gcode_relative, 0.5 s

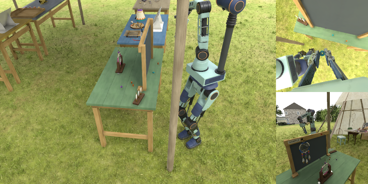R 48 -379 477, 33 -2 -94, -4 -100 1, 21. Base. Camera 1113 1314 1360, -27 -74 -62, -92 38 -5

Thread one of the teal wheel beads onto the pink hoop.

G91 G1 X0.0 Y0.0 Z0.0 A0.0 B0.0 C0.0 S15.0
M100 (base) -7.9 -86.6 0.0
